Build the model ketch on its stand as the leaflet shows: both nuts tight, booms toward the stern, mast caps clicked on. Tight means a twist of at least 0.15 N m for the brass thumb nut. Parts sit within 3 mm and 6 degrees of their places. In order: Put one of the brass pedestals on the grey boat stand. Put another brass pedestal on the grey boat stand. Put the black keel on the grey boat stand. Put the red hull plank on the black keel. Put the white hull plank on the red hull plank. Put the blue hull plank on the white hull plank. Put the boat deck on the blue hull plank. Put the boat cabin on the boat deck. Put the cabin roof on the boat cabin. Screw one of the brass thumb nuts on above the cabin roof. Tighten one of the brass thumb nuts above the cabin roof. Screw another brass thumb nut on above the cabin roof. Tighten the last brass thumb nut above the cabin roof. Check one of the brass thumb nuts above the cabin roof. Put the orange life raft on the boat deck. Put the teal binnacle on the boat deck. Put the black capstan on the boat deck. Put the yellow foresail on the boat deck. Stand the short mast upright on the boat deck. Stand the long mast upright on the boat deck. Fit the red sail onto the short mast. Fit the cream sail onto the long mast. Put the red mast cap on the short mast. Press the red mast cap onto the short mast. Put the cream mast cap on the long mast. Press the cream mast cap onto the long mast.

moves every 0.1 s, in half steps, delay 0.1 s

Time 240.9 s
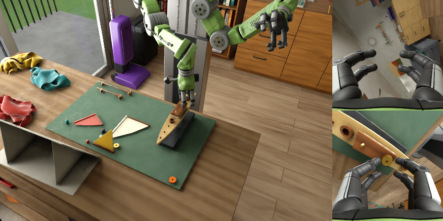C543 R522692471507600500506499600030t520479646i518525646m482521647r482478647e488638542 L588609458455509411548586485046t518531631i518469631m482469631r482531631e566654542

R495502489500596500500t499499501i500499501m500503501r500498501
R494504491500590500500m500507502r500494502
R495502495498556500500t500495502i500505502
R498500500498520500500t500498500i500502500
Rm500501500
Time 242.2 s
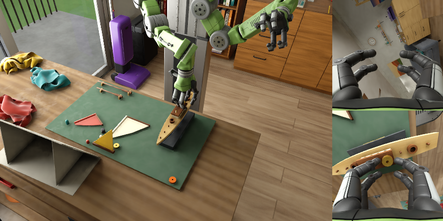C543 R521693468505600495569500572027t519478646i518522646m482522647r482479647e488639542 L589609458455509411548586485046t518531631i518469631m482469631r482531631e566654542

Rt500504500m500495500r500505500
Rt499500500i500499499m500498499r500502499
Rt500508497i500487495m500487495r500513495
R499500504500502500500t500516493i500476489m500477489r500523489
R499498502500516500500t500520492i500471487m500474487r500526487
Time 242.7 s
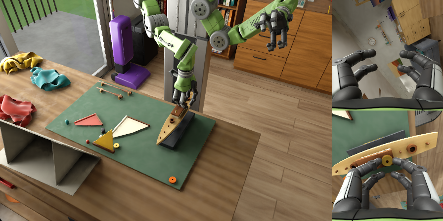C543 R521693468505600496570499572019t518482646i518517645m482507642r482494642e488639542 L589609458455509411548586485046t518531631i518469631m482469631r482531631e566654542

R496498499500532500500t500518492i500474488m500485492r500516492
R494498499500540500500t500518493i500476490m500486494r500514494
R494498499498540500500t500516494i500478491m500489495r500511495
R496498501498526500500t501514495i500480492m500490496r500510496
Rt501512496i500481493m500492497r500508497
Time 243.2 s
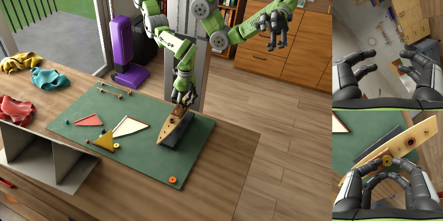C543 R520693467503600494588500548018t518483646i518517646m482506642r482495642e488640542 L589609458455509411548586485046t518531631i518469631m482469631r482531631e566654542

Rt500511496i500484494m500495498r500505498
Rt500510496i500487495m500496498r500503498
R499498502500502500500t500507498i500490497m500499500r500500499
R497498503500518500500t500506498i499491497m500501500r500499500
R494498501500534500500i499492497
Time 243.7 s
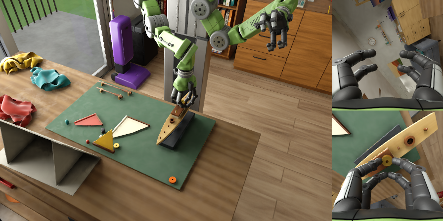C543 R520693467503600494591500542019t518482646i518517646m482507643r482493643e488640542 L589609458455509411548586485046t518531631i518469631m482469631r482531631e566654542

R494500501500540498500r500500501
R494500501500538498500m500501501
R495498503500524500500i499491497m500499500r500501500
hold
R499500502
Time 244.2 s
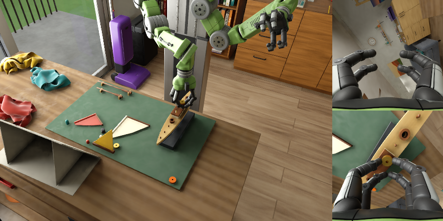C543 R519693467502600493598499518020t518482646i518517646m482508643r482493644e488640542 L589609458455509411548586485046t518531631i518469631m482469631r482531631e566654542

Ri499492498m500501500r500500499
R499498502500504500500t501506498i499493498r500499500
R497498503500524500500i499493498
R493500504500544500500i499491497r500500501
R491500504500554500500t500507498i499490497m500499500r500501500
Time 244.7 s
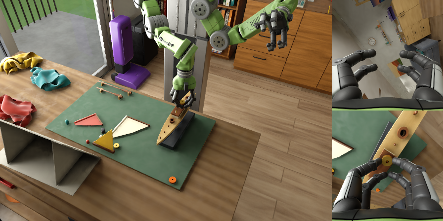C543 R518693467500600493600500501020t518482646i518517646m482509644r482492644e488640542 L589609458455509411548586485046t518531631i518469631m482469631r482531631e566654542

R491498504500552500500i499490497r500502499
R495498503500532500500i499491497
Ri499491497r500500499
Rt501506497i498492497m500501500r500499500
Rt501505498i498493498r500498501
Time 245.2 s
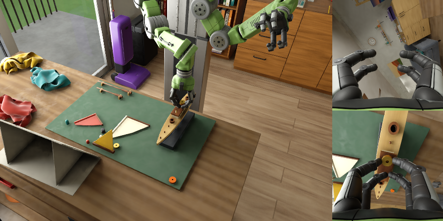C543 R517693467499600494597500477020t518482646i518518646m482508644r482493643e488640541 L589609458455509411548586485046t518531631i518469631m482469631r482531631e566654542

R499500504498504500500i498493498
R497498505498522500500t501508497i498490496m500498499r500502499
R493498506500540500500t500509497i498488496m500496498r500504498
R493498506500550500500i498487496
R493498504500548500500i498489497m500498500r500501500
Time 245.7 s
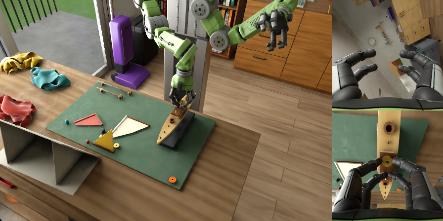C543 R516693467497600494588500453019t518482646i518517646m482507643r482493643e488641542 L589609458455509411548586485046t518531631i518469631m482469631r482531631e566654542

R495498503500530500500i498488496r500502499
Ri498489496m500498499
Rt501507497i498490496m500499499r500501499
Rt501506498i498491497r500500501
Rt500505498i498493498m500500501
R498498500498498500500t500502499i499497499m500500501r500501500
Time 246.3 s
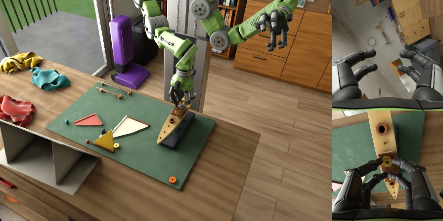C543 R516693468496600495581500442019t519482646i518518646m482507643r482493644e488641542 L589609458455509411548586485046t518531631i518469631m482469631r482531631e566654542

R498498500498496500500t499499500i500501500m500501500r500500499
R499498502500496500500t500499500r500499499
R500498502500490500500t500498500i500502500m500502500r500498500
R506496499500454500500t500498500i500502500m500503500r500497500
R510492500500416500500t500497500i500503500m500504500r500496500
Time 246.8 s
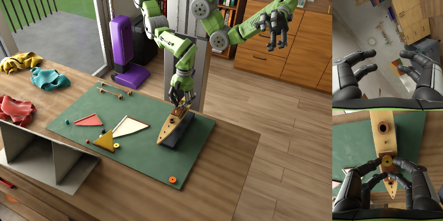C543 R516693467497600494590500457025t518479646i518520647m482509643r482491643e488641542 L589609458455509411548586485046t518531631i518469631m482469631r482531631e566654542

R515494501500396500500i500502500
R515498503500390500500m500507501r500493501
R514498507500388500500m500508502r500492502
R513498509500388500500m500508503r500492503
R513502511500388500500r500494502
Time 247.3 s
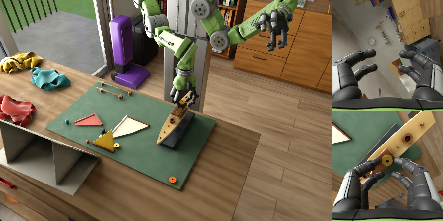C543 R520692467504600494584500554029t518477646i518522647m482519645r482482645e488639542 L589609458455509411548586485046t518531631i518469631m482469631r482531631e566654542

R509506512500396500500m500503501
R504504509500436500500m500502500r500498501
R501500506500478500500r500498501
Rm500501500
hold
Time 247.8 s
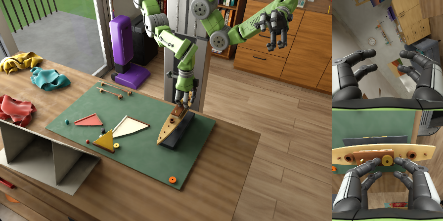C543 R522693469506600497548500588028t518478646i518522647m482522646r482478647e488639542 L589609458455509411548586485046t518531631i518469631m482469631r482531631e566654542

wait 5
R499498502500498498500t500504500i500495500m500496500r500505500
hold
Rt500504500i500495500m500496500r500505500
Rt500499501i500499500m500496501r500505500
Rm500496501
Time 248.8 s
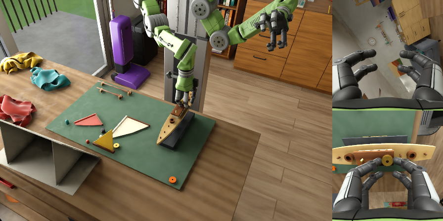C543 R522693469507600497547499588022t518481646i518519647m482518646r482483647e488639542 L589609458455509411548586485046t518531631i518469631m482469631r482531631e566654542

R499500502500504500500t500510496i500483493m500486494r500515494
R496500501500522500500t500521490i500469484m500473485r500527485
R495498497500540500500t500527487i500462478m500469480r500532480
R493498498500548500500t500524488i500465481m500478487r500522486
R493498498500548500500t500524489i500465481r500522487
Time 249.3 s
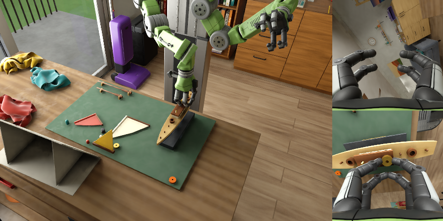C543 R521693468506600496568499574017t518483645i518516646m482506641r482496641e488639542 L589609458455509411548586485046t518531631i518469631m482469631r482531631e566654542

R496496501500530500500t500523489i500466482m500480488r500520488
Rr500521488
R499498502t501522490i500467483m500480489r500520489
hold
R499498502500504500500
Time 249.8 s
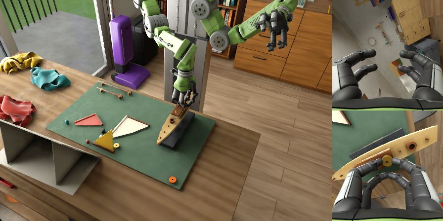C543 R521693468505600495577499564017t518483645i518516646m482506642r482496642e488640542 L589609458455509411548586485046t518531631i518469631m482469631r482531631e566654542

R496498501500522500500
R494498499500540500500i500468484m500481490r500519489
R492498500498550500500t501521490i500469484r500518489
R492498500498548500500t501520491m500482490r500518490
R494498501500530500500
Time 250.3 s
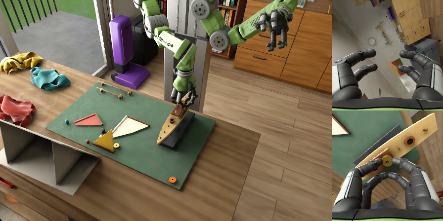C543 R520693467503600493592500539017t518483645i518516646m482506642r482496642e488640542 L589609458455509411548586485046t518531631i518469631m482469631r482531631e566654542

Ri499470485m500483491r500517490
R499498502
hold
R499498502500504500500
R496498501500524500500
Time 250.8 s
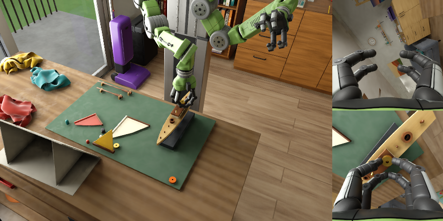C543 R519693467503600494595499530017t518483646i518516646m482506642r482496642e488640542 L589609458455509411548586485046t518531631i518469631m482469631r482531631e566654542

R492498502500544500500
R490498502498554500500
R492498502498552500500
R495498503500532500500t500519492i499471486r500516491
R497498503
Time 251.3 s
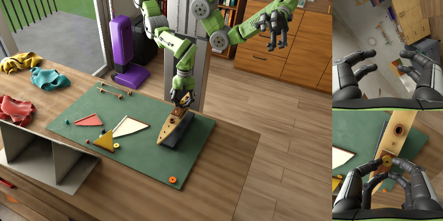C543 R518693467500600493600500490017t518483646i518516646m482506642r482496642e488641542 L589609458455509411548586485046t518531631i518469631m482469631r482531631e566654542

R499498502500502500500
hold
R499498502500504500500i499472486m500484492
R495498503500522500500t501518492i499472487m500485492r500515492
R493498504500540500500i499472487
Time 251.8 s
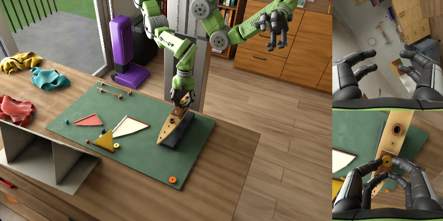C543 R517693467499600493598500478017t518483646i518516646m482506642r482496642e488641542 L589609458455509411548586485046t518531631i518469631m482469631r482531631e566654542

R493498504500550500500i499472487
R493498506500548500500
R495498505500530500500
hold
Ri499473487r500514492
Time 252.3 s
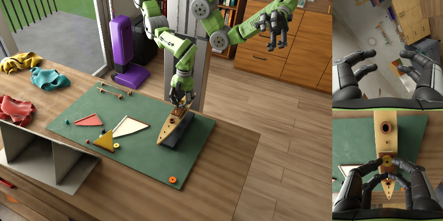C543 R516693467497600494588500453017t518483646i518516646m482506642r482496642e488641542 L589609458455509411548586485046t518531631i518469631m482469631r482531631e566654542

hold
R499498502498504500500
R497498505498518500500
R495498505500534500500
R493498506500542500500
R494498508500540500500
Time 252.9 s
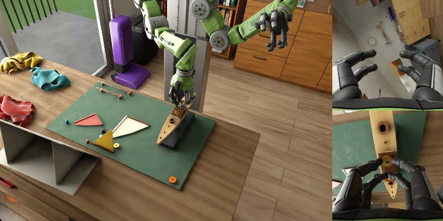C543 R515693467495600494577500436017t518483646i518516646m482506642r482496642e488641542 L589609458455509411548586485046t518531631i518469631m482469631r482531631e566654542

R498498507500524500500
hold
hold
R497498505500514500500
R495498505500526500500
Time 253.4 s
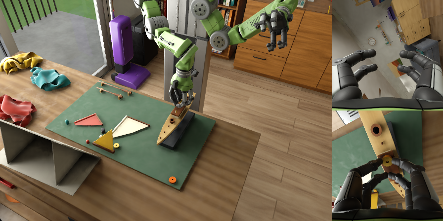C543 R515693468495600495569500427017t518483646i518516646m482506642r482496642e488641542 L589609458455510411548586485046t518531631i518469631m482469631r482531631e566654542

R496498507500530500500
R496498507500530500500
R497498505500520500500
Ri499472486
Ri499473487m500486493
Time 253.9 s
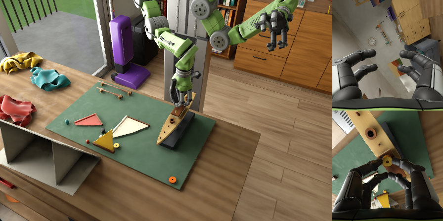C543 R514693469494600496551500414018t518483646i518516646m482506642r482496642e488642542 L589609458455509411548586485046t518531631i518469631m482469631r482531631e566654542

Ri499473487
Rt501514495i499479491m500489495r500511495
Rt500505498i500492497m500496498r500504498
Rt500499500i500501500m500501500r500499500
Rt500499500i500501500m500501500r500499500
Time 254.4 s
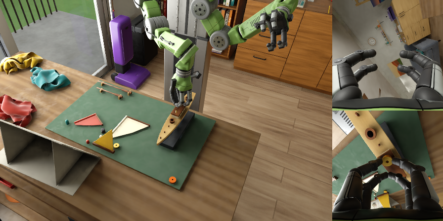C543 R514693469494600496551500414019t518482646i518517646m482507643r482495643e488641542 L589609458455509411548586485046t518531631i518469631m482469631r482531631e566654542

Rt500498500i500501500m500501500r500499500
Rt500498500i500502500m500502500r500498500
Rt500495500i500505500m500508501r500492501
Ri500506500m500511502r500487502
Rt501498500m500511503r500487503
Ri500502500m500508502r500491502
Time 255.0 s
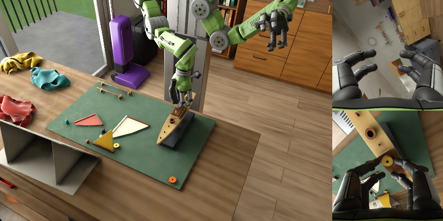C543 R514693469494600496551500414032t518476646i518524647m482518645r482482645e488641542 L589609458455509411548586485046t518531631i518469631m482469631r482531631e566654542

Rm500505502r500494502
Ri500499500m500503501
hold
hold
Rm500501500
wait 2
R499476504
R499454504
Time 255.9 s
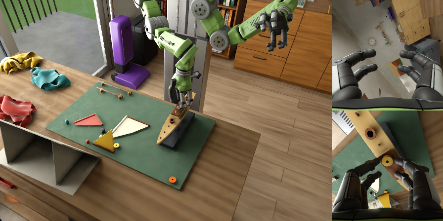C543 R514693469494600497551500414032t519476646i518524647m482524647r482477647e488641542 L589609458455509411548586485046t518531631i518469631m482469631r482531631e566654542

R500450502
R500460502
R499476502500500500500
R499492502
hold
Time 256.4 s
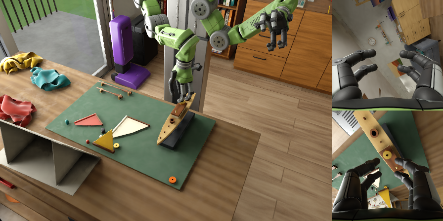C543 R514683469494600496551500414031t519476646i518524647m482524647r482477647e489639541 L589609458455509411548586485046t518531631i518469631m482469631r482531631e566654542

hold
B500503500
B500513500
B501526500
B501537499
B501542499
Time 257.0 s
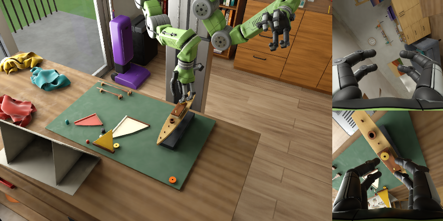C543 R519683466495600496551499414031t519476646i518524647m482524647r482477647e498639536 L593608456455509411549586485046t518531631i518469631m482469631r482531631e575654537

B501540499
B501532500
B501521500
hold
hold
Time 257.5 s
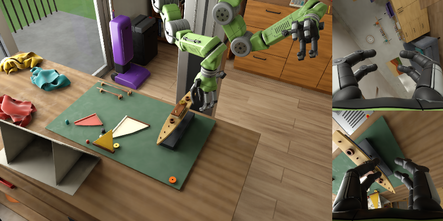C543 R537683456493600496551500414031t519476646i518524647m482524647r482477647e510639529 L612610445455509411547587485046t518531631i518469631m482469631r482531631e587654531

hold
hold
hold
hold
hold
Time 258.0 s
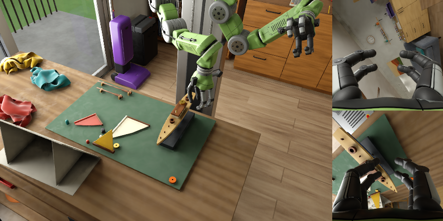C543 R535683457494600496551500414031t519476646i518524647m482524647r482477647e510639529 L609609447455509411548586485046t518531631i518469631m482469631r482531631e587654530

hold
hold
hold
R490482502499486502500t500498500i500502500m500502500r500497500
R484470500495470505500 L502500501
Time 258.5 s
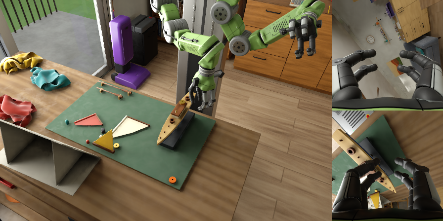C543 R534682457493600495554500416032t519476646i518524647m482524647r482476647e510638529 L609608447455509411548586485046t518531631i518469631m482469631r482531631e587654531

R464472494494454508500i500502500r500498500
R443482493493440512500
R430492492492432516500
R430500492492428518500
R435506493493428522500
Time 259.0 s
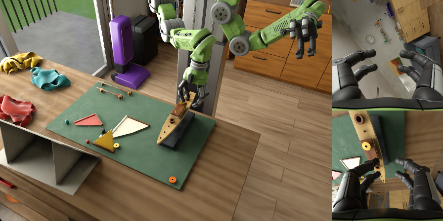C543 R522678455489598484588503452036t519474646i518526647m482526647r482474647e504641535 L610609446455509411548586485046t518531631i518469631m482469631r482531631e587654530

R441510494494428524500
R445512495496428526500
R447512494496430528500
R447514494497432532500
R446512497497432532500
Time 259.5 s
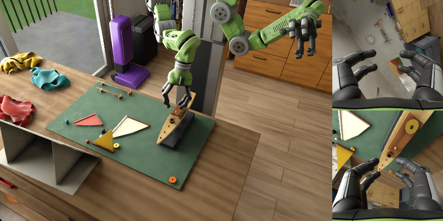C543 R506681452482594470596524517036t519474646i518526647m482526647r482474647e498647542 L610609446455509411548586485046t518531631i518469631m482469631r482531631e588654530

R448514496498432533500
R450514496498434535500
R450514496501436539500
R450514496502436541500
R450516496502438541500
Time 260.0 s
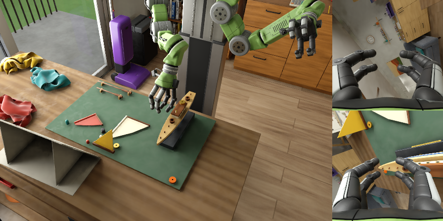C543 R491685449475586456555550567036t519474646i518526647m482526647r482474647e493651551 L609609446455509411548586485046t518531631i518469631m482469631r482531631e588654530

R450516496502440543500
R448516496503440547500
R448518496504440549500
R448518496506444548500
R445518495506446550500
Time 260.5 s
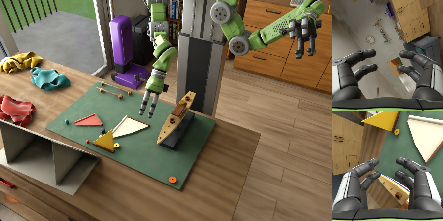C543 R476690447469576443480554582036t519474646i518526647m482526647r482474647e490655559 L610609446455509411548586485046t518531631i518469631m482469631r482531631e588654530

R443520493506446552500
R441520494507448554500
R439522494507450556500
R437522495507454554500
R439522494507462548500
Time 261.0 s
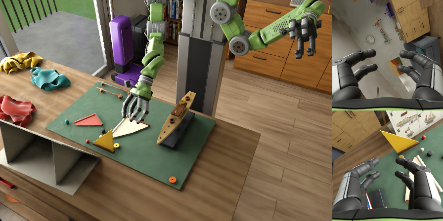C543 R459695444464564432424522561036t519474646i518526647m482526647r482474647e487657564 L610609446455509411548586485046t518531631i518469631m482469631r482531631e588654530

R447518494506470540500
R460514497503478530500
R473510500502486518500
R486502501500494510500
R494500501
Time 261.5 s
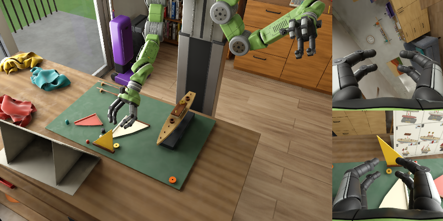C543 R450699442463558427411500546036t519474646i518526647m482526647r482474647e485658564 L609609446455510411548586485046t518531631i518469631m482469631r482531631e588654530

R499500502500500500500
hold
hold
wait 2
R500498502
R502498501
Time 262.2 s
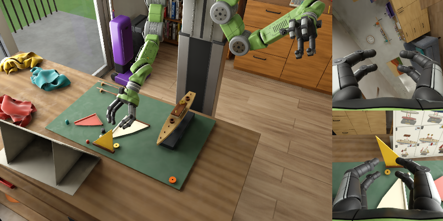C543 R450699442462557427411499546036t519474646i518526647m482526647r482474647e485658564 L609609446455509411548586485046t518531631i518469631m482469631r482531631e588654530

hold
hold
hold
R499502504 L499502504
R499516504e500516502 L499516504e500518500
R499534502e500532500 L501534504e500534500
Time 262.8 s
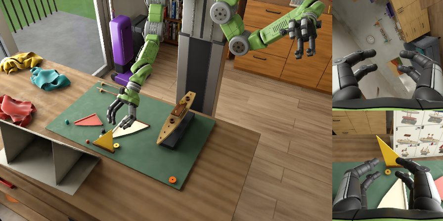C543 R450701442462557427411500546036t519474646i518526647m482526647r482474647e485659564 L609611447455509411548586485046t518531631i518469631m482469631r482531631e587655531

R500546502e500540500 L500544502e498542500
R500544502e500540500 L499544502e497540503
R500540502e500540500 L499540502e498540500
R499530502e500538500 L499532504e503538497
R499516502e500530502 L499516504e507528496
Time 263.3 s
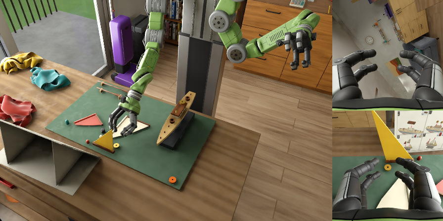C543 R450712442462557427411499546036t519474646i518526647m482526647r482474647e485670564 L609622446455509411548586485046t518531631i518469631m482469631r482531631e587666531

hold
hold
hold
hold
hold
hold
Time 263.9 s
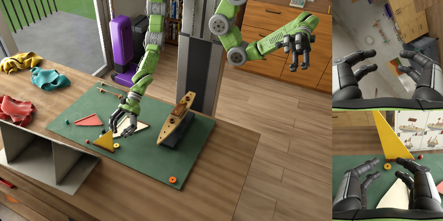C543 R450713442462557427411499546036t519474646i518526647m482526647r482474647e485672564 L609623446455509411548586485046t518531631i518469631m482469631r482531631e588668530

hold
R494506491
R488516478
R482522469
R482524467
R486524475
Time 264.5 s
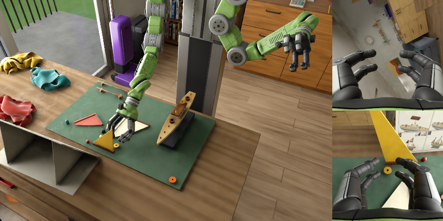C543 R447718436462557427411499546036t519474646i518526647m482526647r482474647e484671557 L610623446455510411548586485046t518531631i518469631m482469631r482531631e588668530

R490524484
R495520495
R499516502
R500508502
R500504502500498498500
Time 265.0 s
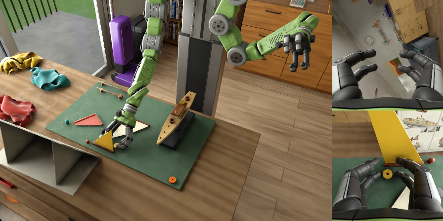C543 R445722433462557427411500546036t519474646i518526647m482526647r482474647e483670553 L610623447455509411548586485046t518531631i518469631m482469631r482531631e588668530

hold
R499504504500500500500
Rr500499500
Rm500501500
Rt500502500i500497500m500498500r500502500
Rt500508500i500495500m500495500r500504500
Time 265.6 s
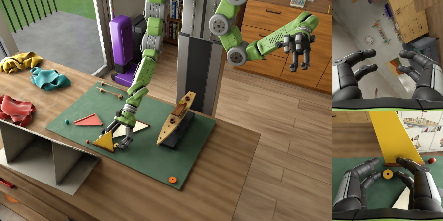C543 R445722433463557427411500545035t519475646i518525647m482525646r482475646e483670553 L610623446455509411548586485046t518531631i518469631m482469631r482531631e588668530

Rt500507500i500495500m500494500
Ri500495500r500505500
Rt500503500i500495500m500495500r500505500
Ri500495500m500495500r500505500
Rt500502500r500506500
